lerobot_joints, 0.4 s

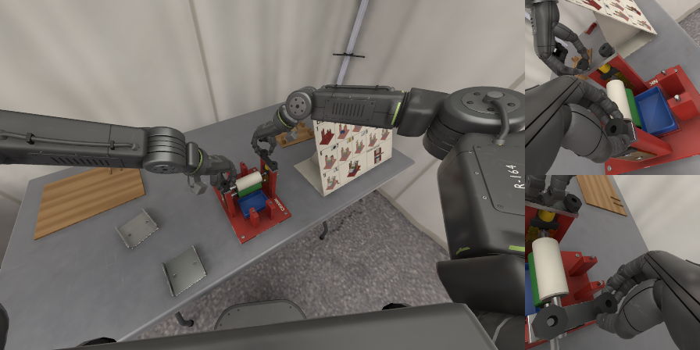R joints 100 34 -107 89 110 -43 -19, 561 -52 931, -1 -1 -100, 39 92 -1, 18, tips 11 23 104, 20 53 105, 5 53 103, -8 33 51, -18 33 46. L joints 117 43 -124 127 72 -37 44, 438 67 930, -2 2 -100, -65 76 3, 17, tips 14 -25 104, 20 -54 105, 4 -55 105, -8 -34 51, -17 -33 46. Torso joints 665. Base. Camera 131 -8 1331, 64 -6 -77, -9 -100 0
{"right_j1.pos": 99.8, "right_j2.pos": 33.7, "right_j3.pos": -107.0, "right_j4.pos": 89.2, "right_j5.pos": 110.0, "right_j6.pos": -43.5, "right_j7.pos": -19.3, "right_grip.pos": 22, "right_thumb_x.pos": 10.8, "right_thumb_y.pos": 22.8, "right_thumb_z.pos": 104.0, "right_index_x.pos": 19.8, "right_index_y.pos": 53.4, "right_index_z.pos": 105.0, "right_middle_x.pos": 4.6, "right_middle_y.pos": 52.6, "right_middle_z.pos": 103.4, "right_ring_x.pos": -7.8, "right_ring_y.pos": 33.4, "right_ring_z.pos": 51.3, "right_little_x.pos": -17.7, "right_little_y.pos": 33.1, "right_little_z.pos": 46.3, "left_j1.pos": 117.5, "left_j2.pos": 42.6, "left_j3.pos": -124.2, "left_j4.pos": 126.7, "left_j5.pos": 71.7, "left_j6.pos": -37.4, "left_j7.pos": 44.2, "left_grip.pos": 21, "left_thumb_x.pos": 14.2, "left_thumb_y.pos": -25.0, "left_thumb_z.pos": 103.6, "left_index_x.pos": 19.6, "left_index_y.pos": -53.6, "left_index_z.pos": 104.7, "left_middle_x.pos": 4.0, "left_middle_y.pos": -55.1, "left_middle_z.pos": 104.5, "left_ring_x.pos": -8.1, "left_ring_y.pos": -33.6, "left_ring_z.pos": 51.5, "left_little_x.pos": -17.2, "left_little_y.pos": -32.8, "left_little_z.pos": 46.3, "t1.pos": 665.0, "forward.pos": 0.0, "left.pos": 0.0, "turn_left.pos": 0.0}

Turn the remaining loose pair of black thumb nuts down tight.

{"right_j1.pos": 112.2, "right_j2.pos": 30.1, "right_j3.pos": -122.2, "right_j4.pos": 100.6, "right_j5.pos": 79.5, "right_j6.pos": -36.5, "right_j7.pos": 44.3, "right_grip.pos": 4, "right_thumb_x.pos": 15.9, "right_thumb_y.pos": 41.7, "right_thumb_z.pos": 98.0, "right_index_x.pos": 18.0, "right_index_y.pos": 44.3, "right_index_z.pos": 102.2, "right_middle_x.pos": 4.4, "right_middle_y.pos": 48.6, "right_middle_z.pos": 102.6, "right_ring_x.pos": -8.8, "right_ring_y.pos": 33.4, "right_ring_z.pos": 48.7, "right_little_x.pos": -17.7, "right_little_y.pos": 34.1, "right_little_z.pos": 43.9, "left_j1.pos": 103.9, "left_j2.pos": 43.2, "left_j3.pos": -110.3, "left_j4.pos": 108.6, "left_j5.pos": 123.2, "left_j6.pos": -48.6, "left_j7.pos": -47.6, "left_grip.pos": 2, "left_thumb_x.pos": 13.4, "left_thumb_y.pos": -44.5, "left_thumb_z.pos": 96.7, "left_index_x.pos": 18.6, "left_index_y.pos": -43.2, "left_index_z.pos": 101.8, "left_middle_x.pos": 4.7, "left_middle_y.pos": -43.5, "left_middle_z.pos": 100.4, "left_ring_x.pos": -8.0, "left_ring_y.pos": -33.5, "left_ring_z.pos": 48.4, "left_little_x.pos": -17.5, "left_little_y.pos": -34.0, "left_little_z.pos": 43.2, "t1.pos": 664.4, "forward.pos": -0.1, "left.pos": 0.1, "turn_left.pos": 0.0}
